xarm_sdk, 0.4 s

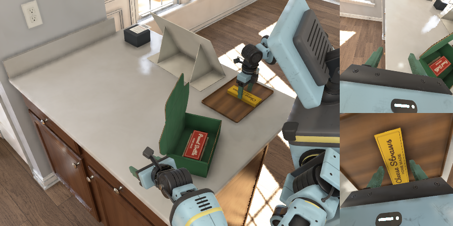R 422 -338 35, 0 -1 -100, -28 -96 1, 69. L 551 348 163, 77 -40 -51, -46 -89 0, 70. Base. Camera 159 885 969, 36 -66 -66, -88 -48 0
right.set_servo_cartesian([422.0, -338.2, 35.0, 179.6, 0.2, -16.1])
right.set_gripper_position(536)
left.set_servo_cartesian([551.2, 347.5, 163.2, -179.6, -59.7, -28.0])
left.set_gripper_position(544)
base.move(0.0, 0.0, 0.0)

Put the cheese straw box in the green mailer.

right.set_servo_cartesian([422.1, -338.4, 18.3, 179.6, 0.1, -16.1])
right.set_gripper_position(366)
left.set_servo_cartesian([551.2, 347.4, 163.7, -179.5, -59.7, -28.0])
base.move(0.1, 0.0, 0.0)
